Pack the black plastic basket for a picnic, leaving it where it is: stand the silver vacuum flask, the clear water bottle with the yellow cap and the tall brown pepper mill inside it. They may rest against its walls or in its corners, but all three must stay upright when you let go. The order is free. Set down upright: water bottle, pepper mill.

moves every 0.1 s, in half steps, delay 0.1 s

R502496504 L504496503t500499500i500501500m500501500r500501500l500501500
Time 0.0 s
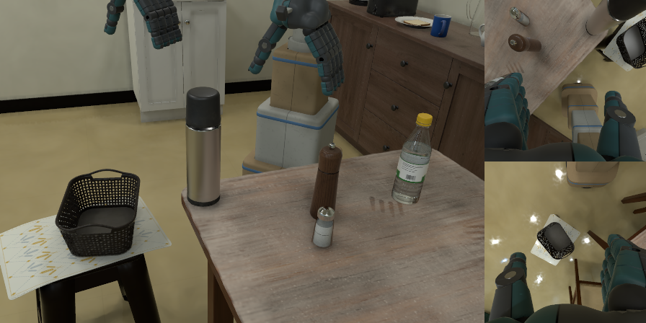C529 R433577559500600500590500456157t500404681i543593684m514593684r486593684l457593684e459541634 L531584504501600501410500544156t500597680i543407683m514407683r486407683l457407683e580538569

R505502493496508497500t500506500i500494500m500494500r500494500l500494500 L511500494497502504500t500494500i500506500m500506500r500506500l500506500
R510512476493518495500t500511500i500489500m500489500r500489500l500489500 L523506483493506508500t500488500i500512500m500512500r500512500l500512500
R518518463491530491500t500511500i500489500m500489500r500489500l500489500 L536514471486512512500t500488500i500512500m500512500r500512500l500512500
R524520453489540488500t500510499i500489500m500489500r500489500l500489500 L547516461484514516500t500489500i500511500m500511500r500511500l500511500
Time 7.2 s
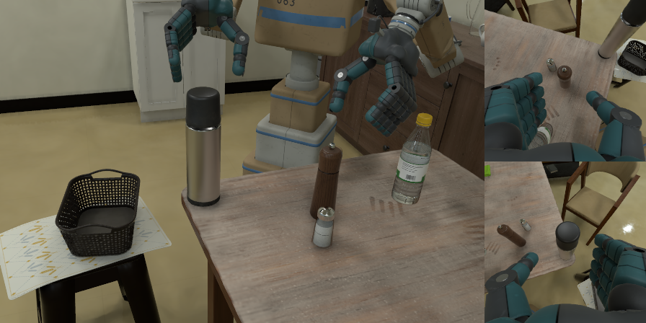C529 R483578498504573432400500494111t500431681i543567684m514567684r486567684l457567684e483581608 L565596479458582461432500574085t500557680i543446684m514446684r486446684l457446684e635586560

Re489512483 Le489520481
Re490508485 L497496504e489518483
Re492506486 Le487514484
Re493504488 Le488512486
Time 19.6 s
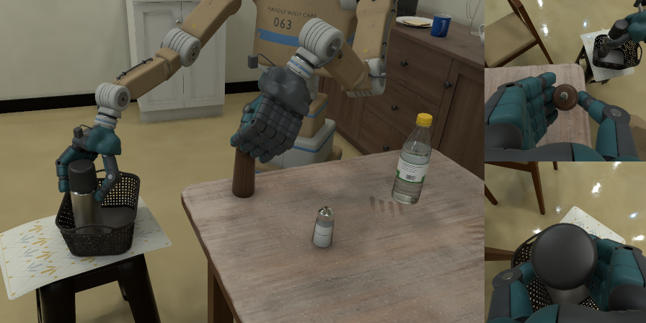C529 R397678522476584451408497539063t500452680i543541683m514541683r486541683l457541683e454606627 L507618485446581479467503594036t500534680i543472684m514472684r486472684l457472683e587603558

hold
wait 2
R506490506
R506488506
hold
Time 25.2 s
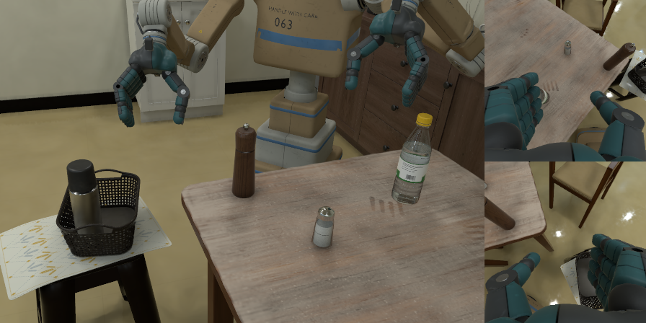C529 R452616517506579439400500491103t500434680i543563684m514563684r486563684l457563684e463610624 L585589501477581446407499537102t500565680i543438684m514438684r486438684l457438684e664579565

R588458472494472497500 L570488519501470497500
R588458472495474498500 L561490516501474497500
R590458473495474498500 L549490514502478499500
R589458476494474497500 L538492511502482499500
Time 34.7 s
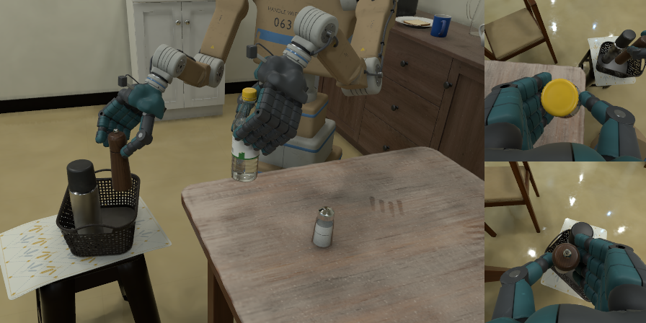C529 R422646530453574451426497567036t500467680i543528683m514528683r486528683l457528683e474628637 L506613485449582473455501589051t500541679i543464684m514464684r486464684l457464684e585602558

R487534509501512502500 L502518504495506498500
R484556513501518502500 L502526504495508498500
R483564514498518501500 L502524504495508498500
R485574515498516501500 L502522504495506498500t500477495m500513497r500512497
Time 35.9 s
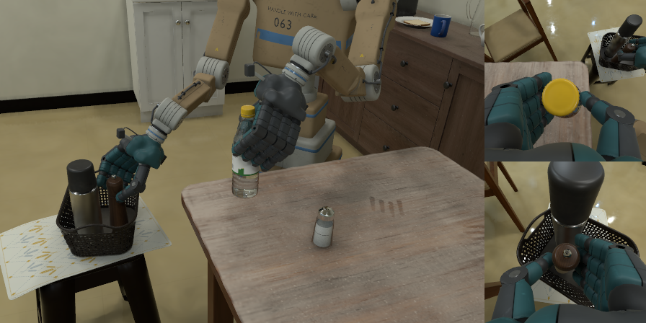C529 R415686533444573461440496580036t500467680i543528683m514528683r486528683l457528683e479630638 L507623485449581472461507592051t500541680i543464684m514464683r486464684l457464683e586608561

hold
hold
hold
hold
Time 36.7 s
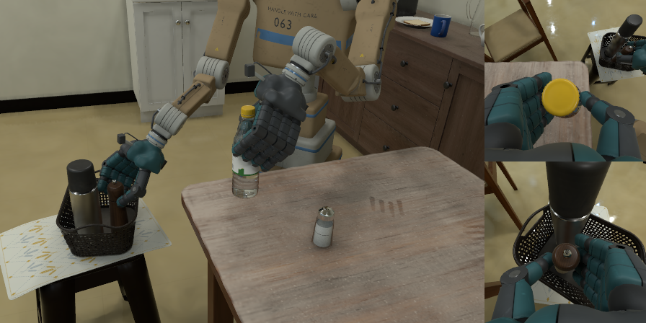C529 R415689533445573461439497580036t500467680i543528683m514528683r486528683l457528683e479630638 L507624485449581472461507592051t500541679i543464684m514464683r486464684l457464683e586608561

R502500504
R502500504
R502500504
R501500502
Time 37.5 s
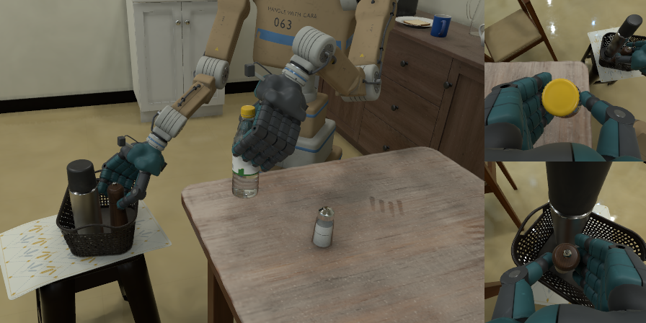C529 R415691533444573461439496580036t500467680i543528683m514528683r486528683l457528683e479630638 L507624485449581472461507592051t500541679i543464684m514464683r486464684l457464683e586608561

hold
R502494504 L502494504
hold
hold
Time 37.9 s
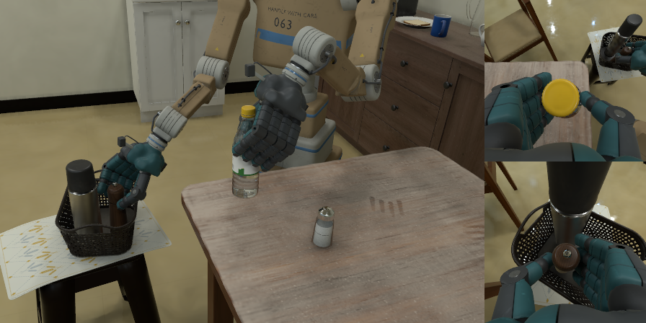C529 R416691533444573461439496579036t500467680i543528683m514528683r486528683l457528683e479630638 L507623485449582472461507592051t500541680i543464684m514464683r486464684l457464683e586608561

hold
hold
hold
hold
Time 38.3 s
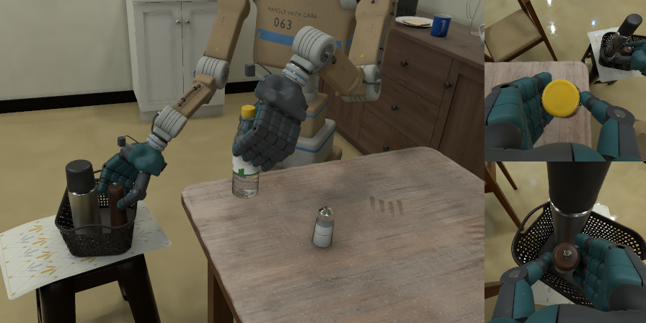C529 R415691533444573461439496579036t500467680i543528683m514528683r486528683l457528683e479630638 L507623485449581472461507592051t500541680i543464684m514464683r486464684l457464683e586608561

hold
hold
Rt500512497i500494499m500494499r500494499l500494499 L501496502t500488498i500505499m500507498r500506498l500505499
Rt500501500i500499500m500499500r500501500l500499500 Lt500499500i500499500m500499500r500499500l500499500
Rt500499500i500501500m500501500l500501500 Lt500501500
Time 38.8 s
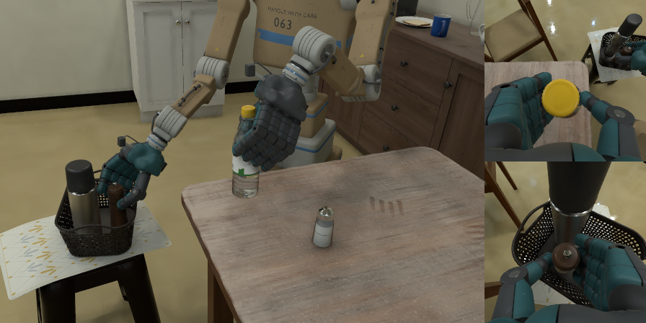C529 R415691533444573461439496580038t500466680i543529684m514529684r486529684l457529684e479630638 L507623485449581472461507592053t500542680i543463684m514463684r486463684l457463684e586608561

Rt500499500i500502500m500502500r500502500l500502500 Lt500501500i500499500m500499500r500499500l500499500
Rt500499500i500502500m500502500r500502500l500502500 Lt500501500i500499500m500499500r500498500l500499500
Rt500498500i500503500m500503500r500503500l500503500 Lt500502500i500498500m500498500r500498500l500498500
Rt500491500i500509500m500511500r500511500l500509500 Lt500508500i500491500m500491500r500490500l500491500
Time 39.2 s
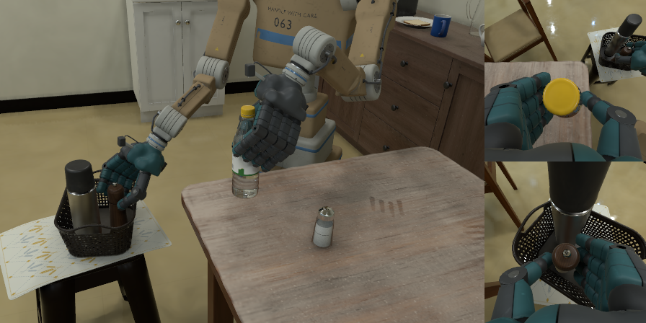C529 R415691533445573461439496579042t500464680i543531684m514531684r486531684l457531684e479630638 L507623485449581472461507592057t500544680i543461684m514461684r486461684l457461684e586608561

Rt500484500i500514500m500516500r500515500l500514500 Lt500516500i500486500m500486500r500482499l500486500
Rt500483500i500516499m500516499r500516499l500516499 Lt500516500i500485500m500485500r500479499l500485500
Rt500489500 Lt500510500r500486499
Li500496500m500496500r500495500l500496500
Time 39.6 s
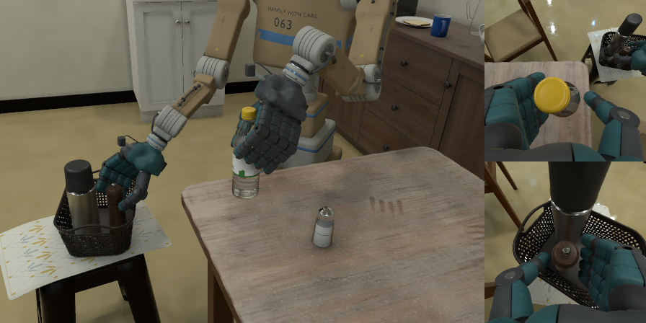C529 R415690533444573461439497580069t500451680i543546684m514546684r486546684l457546684e479630638 L507623485449581472461507592084t500556680i543446684m514446684r486446684l457446684e586608561

Ri500502500m500502500r500502500l500502500 Lr500499500
hold
hold
hold
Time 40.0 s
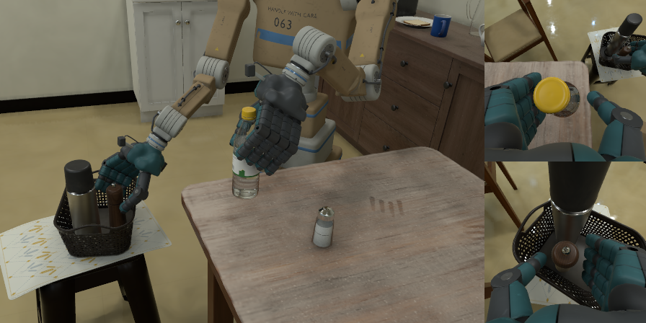C529 R415691533445573461439496580076t500448680i543550683m514550683r486550683l457550683e479630638 L507623485449581472461507592089t500559680i543444684m514444684r486444684l457444684e586608561

hold
L502498504
hold
hold
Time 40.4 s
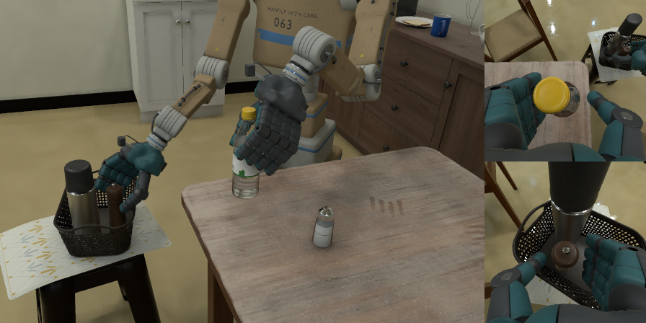C529 R415691533445573461439497580076t500448680i543550683m514550683r486550683l457550683e479630638 L507624485449581472461507592089t500559680i543444684m514444684r486444684l457444684e586608562

hold
R504470503t500494500i500505500m500505500r500505500l500505500 L511474508
R505444504t500488500i500511500m500511500r500511500l500511500 L524448514
R512420509t500487500i500512500m500512500r500512500l500512500 L535424522
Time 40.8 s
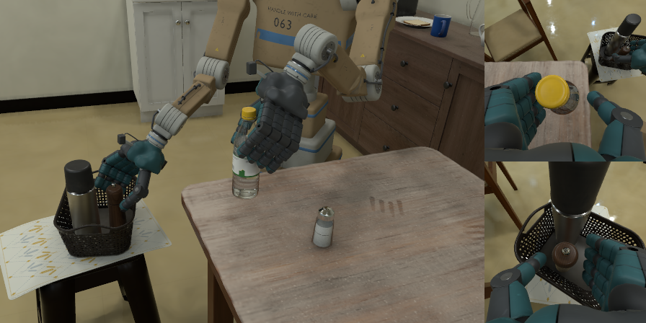C529 R416685533444573461439497579083t500445680i543554683m514554683r486554683l457554683e479631639 L509619486449581472461507592089t500559680i543444684m514444684r486444684l457444684e588607560

R522412515 L539414526
R532404505500494500500 L548408526
R540402494502486499500 L559410525501496502500
R549406482505478497500 L573422521501486502500
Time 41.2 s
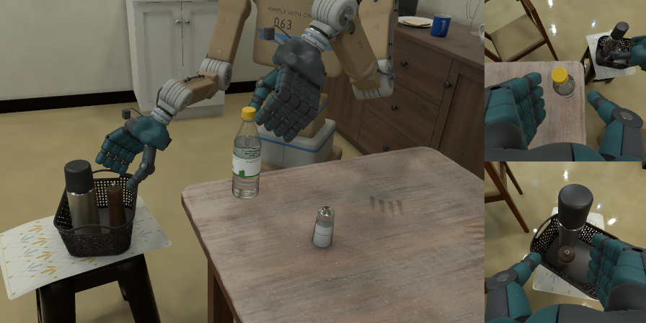C529 R422666534447574458435497576100t500436680i543562683m514562683r486562683l457562683e482633641 L519601491449581470459508591089t500559680i543444684m514444684r486444684l457444684e595602555

R555410472505472497500 L588434518502478504500
R559414466505468497500 L597450515503472505500
R560416465504466495500 L603462514503468505500
R562420464504466495500 L604472511503464505500
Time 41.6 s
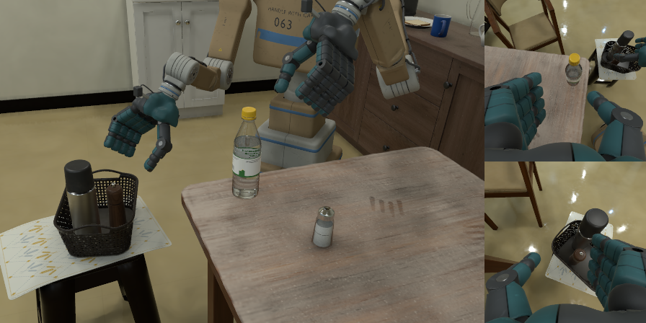C529 R435648527459576450420496560101t500435680i543562683m514562683r486562683l457562683e482629635 L539590494453579461441506581089t500559680i543444684m514444684r486444684l457444684e613599553

R563422461504464495500 L603478509501464506500
R563424461504462495500 L599484510501464506500
R562426464504462495500 L595486512503464505500
R561428466503462496500 L585488510502466504500
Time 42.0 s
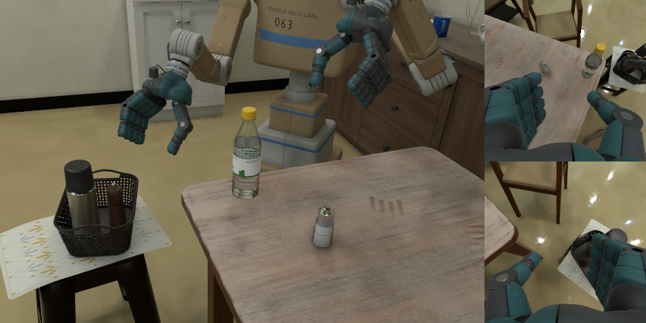C529 R449633519475579444407496536101t500435680i543562683m514562683r486562683l457562683e480622627 L561586496462577449421502562089t500559680i543444684m514444684r486444684l457444684e637594555

R561428466503464496500 L574490510501470502500
R562428468503464496500 L558492507501476502500
R563430470503462496500 L544492505499482503500
R565432473503462496500 L523496505
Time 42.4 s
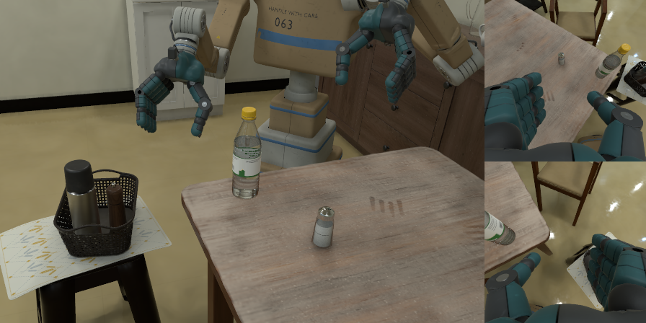C529 R463618512492581441400497509101t500435680i543562683m514562683r486562683l457562683e478612618 L574585497470576443411500546089t500559680i543444684m514444684r486444684l457444684e651588559

R563430474503464496500 L507496505500498500500
R564428476501464497500
R565430478501462497500
R567430481501462497500
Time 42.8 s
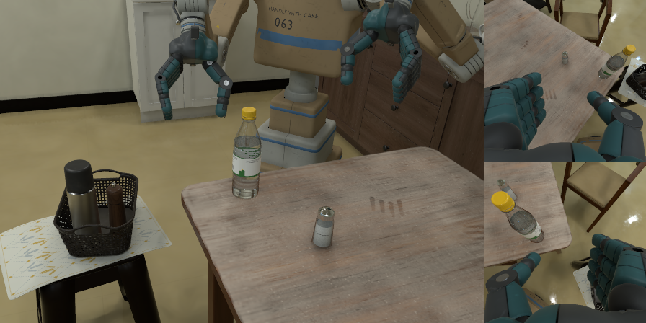C529 R478604506509582443402498482101t500435680i543562683m514562683r486562683l457562683e478600610 L575585497471576442411500545089t500559680i543444684m514444684r486444684l457444684e652587560

R567430484501464497500
R560436488501468497500
R552444490499472498500
R542454493499476498500
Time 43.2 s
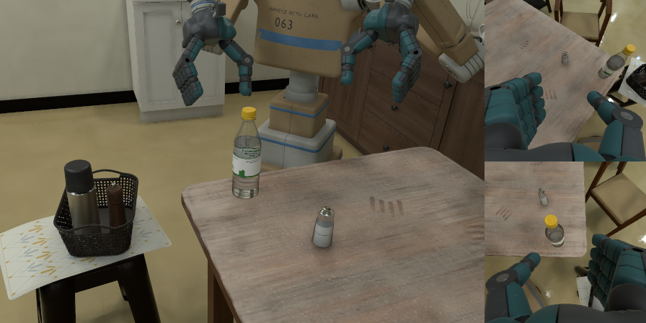C529 R491591502523582448409499458101t500435680i543562683m514562683r486562683l457562683e479587603 L575585497471576442411500545089t500559680i543444684m514444684r486444684l457444684e652587560

R533464498499482498500
R517478502
R505492504499498498500
hold
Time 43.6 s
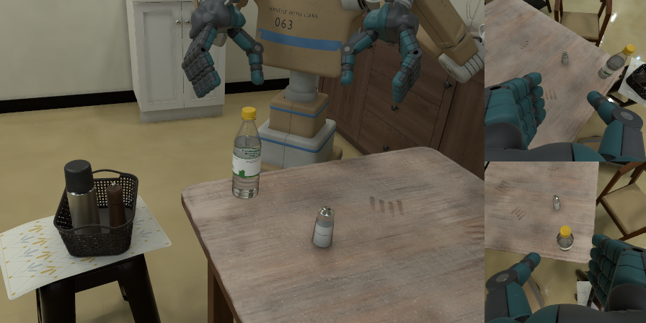C529 R496587502528582450413500451101t500435680i543562683m514562683r486562683l457562683e479582602 L575585497471576442411500545089t500559680i543444684m514444684r486444684l457444684e652587560

hold
R499496503
hold
R503510496t500501500i500499500m500499500r500499500l500499500
R508534486498500501500t500507500i500497500m500497500r500497500l500497500
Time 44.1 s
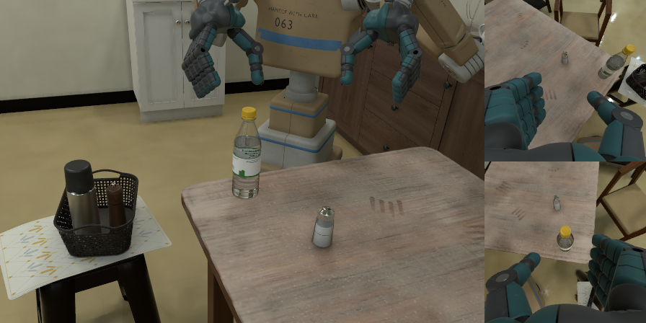C529 R496587501528582450413500451101t500435680i543562683m514562683r486562683l457562683e480582602 L575585497471576442411500545089t500559680i543444684m514444684r486444684l457444684e652587560

R514560476t500503500
R521574468498500501500t500506500
R521582463t500515500i500493500m500493500r500493500l500493500
R521584463499500503500t500504500i500498500m500498500r500498500l500498500
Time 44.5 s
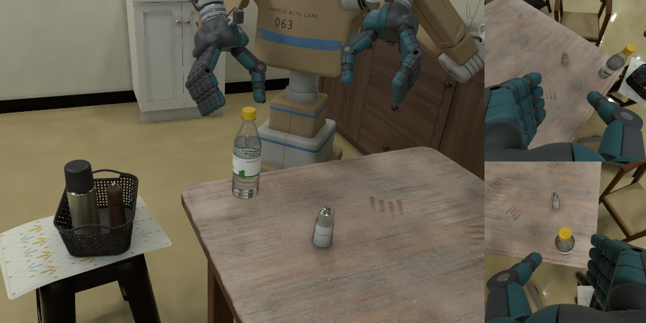C529 R500601495528582450413499450094t500439680i543559683m514559683r486559683l457559683e485586602 L575585497471576442411500545089t500559680i543444684m514444684r486444684l457444684e652587560

R519576469t500498500
R518566474
R512554480
R510540485
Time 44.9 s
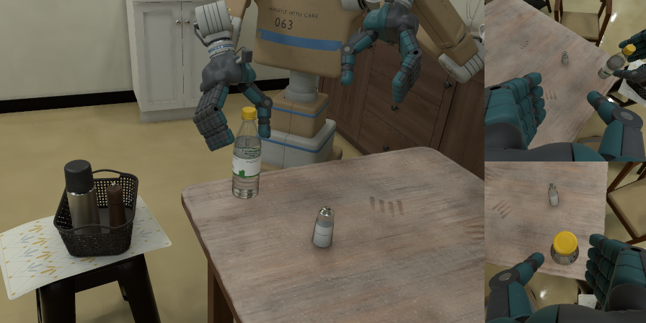C529 R504617487527583451413499450090t500441680i543557683m514557683r486557683l457557683e489585601 L575585497471576442411500545089t500559680i543444684m514444684r486444684l457444684e652587560

R508522493
R503506501
hold
R499496507
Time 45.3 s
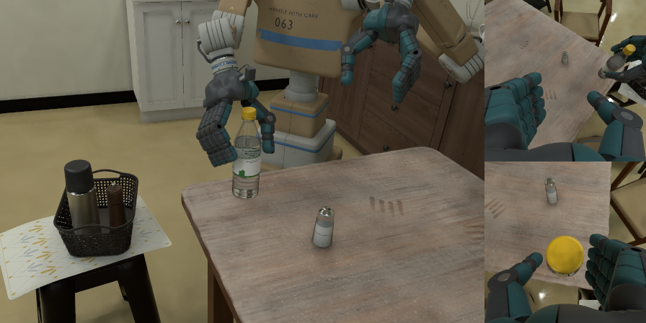C529 R505622484527582450413498450092t500440680i543557683m514557683r486557683l457557683e490584600 L575585497471576442411500545089t500559680i543444684m514444684r486444684l457444684e652587560

hold
Rt500506500i500494500m500494500r500494500l500494500
Rt500511500i500489500m500489500r500489500l500489500
Rt500512500i500488500m500488500r500488500l500488500
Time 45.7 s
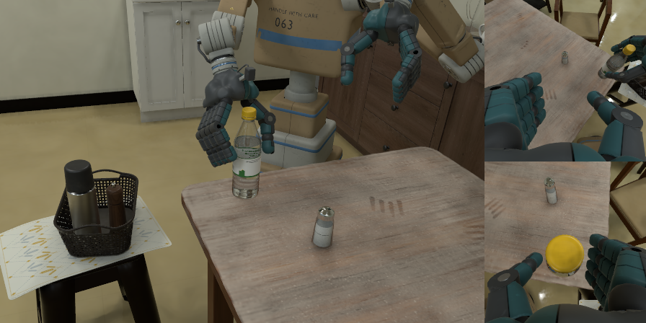C529 R505622484527582450413498451088t500441680i543555683m514555683r486555683l457555683e490584600 L575585497471576442411500545089t500559680i543444684m514444684r486444684l457444684e652587560

Rt500512500i500488500m500488500r500488500l500488500
Rt500512500i500488500m500488500r500488500l500488500
Rt500512500i500488500m500488500r500488500l500488500
Rt500512500i500495500m500495500r500495500l500495500
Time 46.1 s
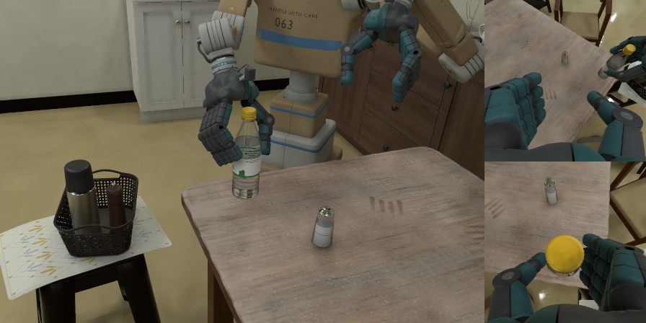C529 R505622484527582450413498451061t500454680i543540684m514540684r486540684l457540684e490584600 L575585497471576442411500545089t500559680i543444684m514444684r486444684l457444684e652587560

Rt500498500i500495500m500501500r500501500l500495500
Rt500505499i500498500m500498500r500498500l500498500
Rt500515497i500493499m500493499r500493499l500493499
Rt500526494i500489498m500490498r500490498l500490498
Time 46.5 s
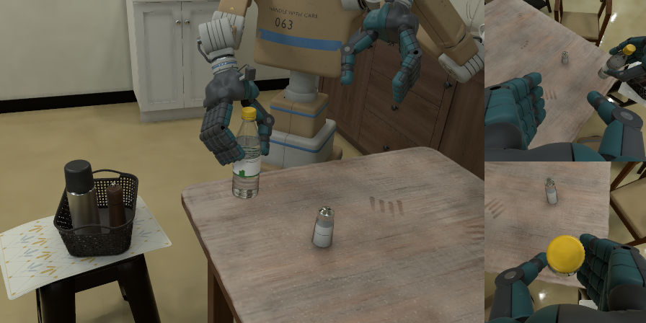C529 R505622484527582450413498451057t500455681i543537684m514537684r486537684l457537684e490584600 L575585497471576442411500545089t500559680i543444684m514444684r486444684l457444684e652587560

Rt500528492i500489497m500489497r500489497l500489497
Rt500527492i500488497m500488497r500488497l500488497
Rt500526493m500487497r500487497
hold
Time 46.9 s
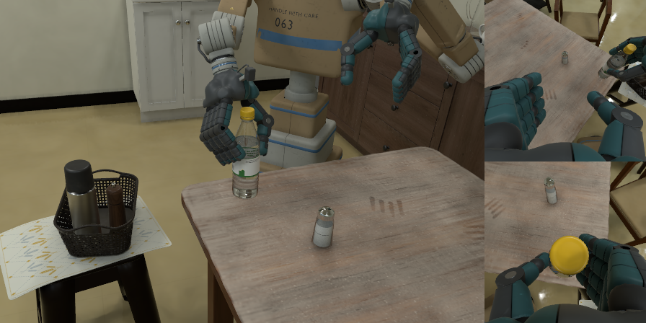C529 R505622484527582450413498451052t500459680i543536683m514536684r486536684l457536683e490584600 L575585497471576442411500545089t500559680i543444684m514444684r486444684l457444684e652587560

hold
R503474505
R503454505
R487432509
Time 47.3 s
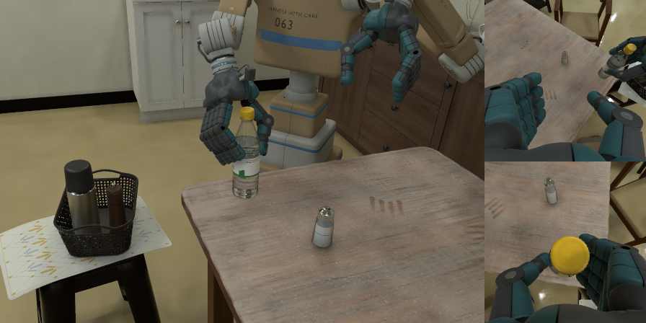C529 R505620484527582450413498451052t500459680i543536684m514536684r486536684l457536683e490583600 L575585497471576443411500545089t500559680i543444684m514444684r486444684l457444684e652587560

R466428521499502498500
R436442533499506498500
R414470543500508500500
R402496547500508500500
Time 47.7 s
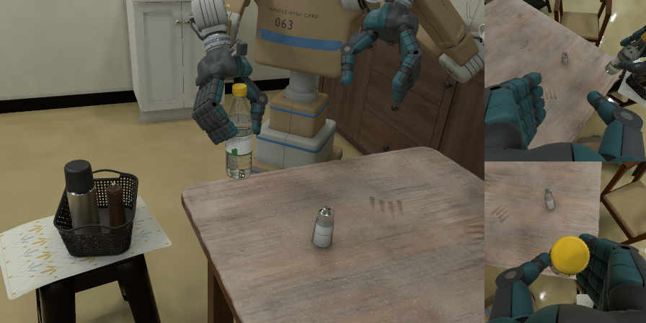C529 R496609488525582449412498453052t500459680i543536684m514536684r486536684l457536683e482585602 L575585497471576442411500545089t500559680i543444684m514444684r486444684l457444684e652587560

R403506548500508500500
R406514554500508500500
R407518555500508500500
R408524557500508500500
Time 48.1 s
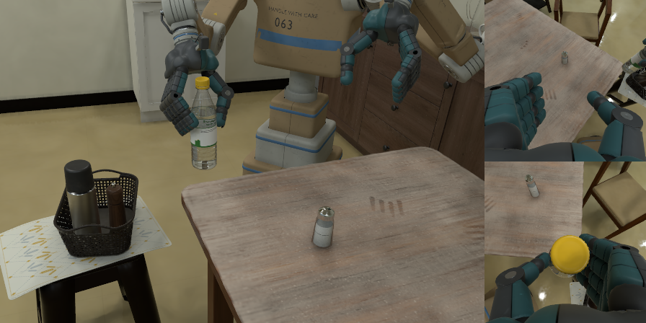C529 R475611498522582447409498459052t500459680i543536684m514536684r486536684l457536683e471594609 L575585497471576443411500545089t500559680i543444684m514444684r486444684l457444684e652587560

R410526556500510500500
R414528559502510499500
R415530561502510499500
R416532562500510500500
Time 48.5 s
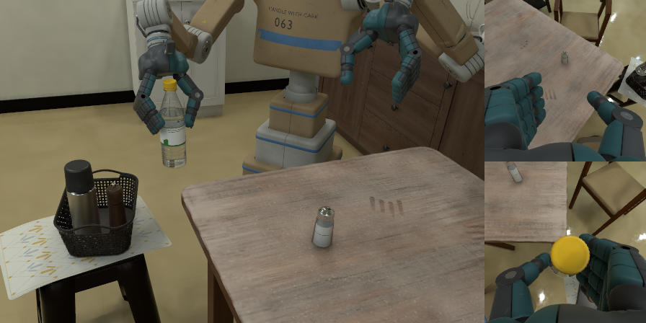C529 R456618510518582446406498466052t500459680i543536684m514536684r486536684l457536683e460602620 L575585497471576443411500545089t500559680i543444684m514444684r486444684l457444684e652587560

R417532561500510500500
R420532562500510500500
R420534562500512500500
R421536564500512500500
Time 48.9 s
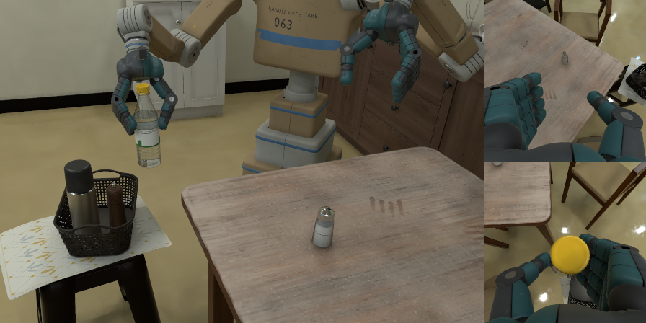C529 R438626522514582444404498473052t500459680i543536684m514536684r486536684l457536683e450609633 L575585497471576443411500545089t500559680i543444684m514444684r486444684l457444684e653587560

R422536566500512500500
R425538566500512500500
R426540565500512500500
R426544565500512500500
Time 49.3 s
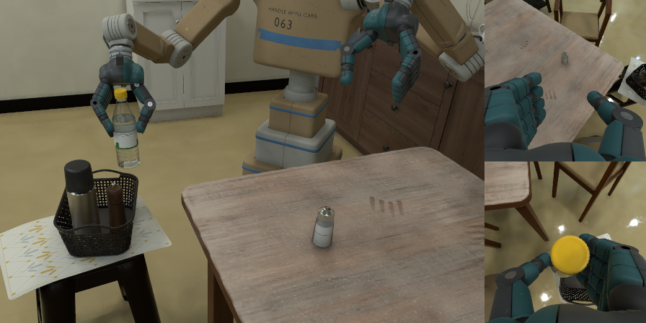C529 R421635535509582443402498482052t500459680i543536684m514536684r486536684l457536683e443613647 L575585497471576443411500545089t500559680i543444684m514444684r486444684l457444684e653587560

R430546564500512500500
R439544559500512500500
R449542549501512502500
R461536537501510502500
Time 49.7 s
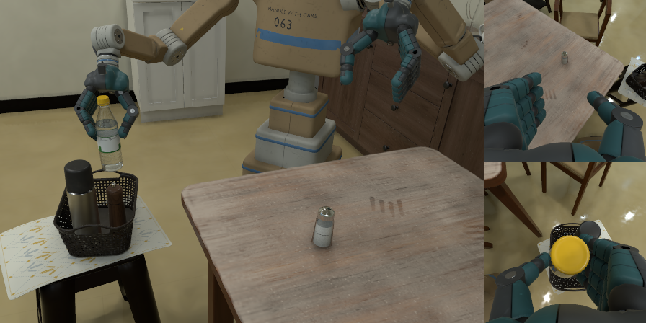C529 R407646547504582443400498490052t500459680i543536684m514536684r486536684l457536683e438615659 L575585497471576442411500545089t500559680i543444684m514444684r486444684l457444684e653587560

R472526529500508500500
R485510518
L504496503
R503494501
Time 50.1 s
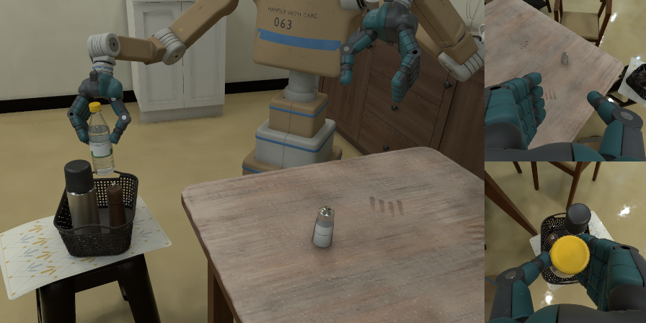C529 R401652552502582443400499495052t500459680i543536684m514536684r486536684l457536683e437616663 L575585497471576442411500545089t500559680i543444684m514444684r486444684l457444684e653587560

hold
hold
hold
R495512496
